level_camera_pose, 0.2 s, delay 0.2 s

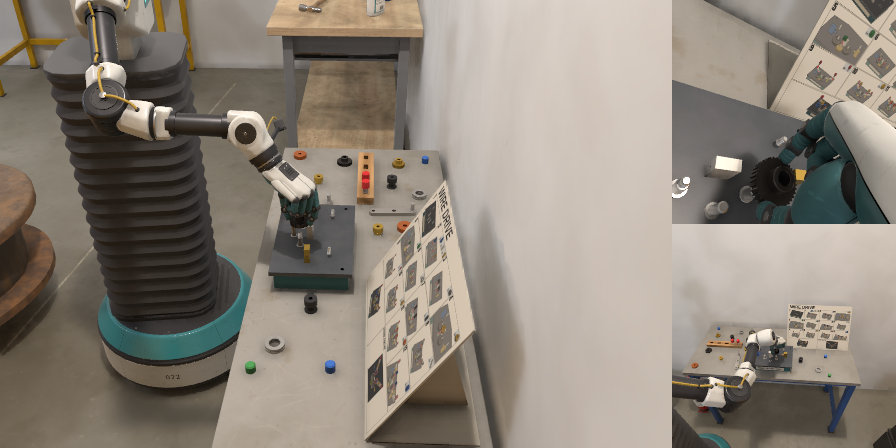R -82 767 1136, 0 100 0, 91 0 -42, 24, tips 16 20 125, 15 72 125, 6 45 63, -10 43 56, -22 41 51. Base. Camera 1696, 0 57 82, 100 0 0
R480692534500600500591500458024t500500500i500500500m500500500r500500500l500500500 B500500500

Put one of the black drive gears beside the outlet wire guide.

R479694534500600500591500458008t501514497i502486497m500499500
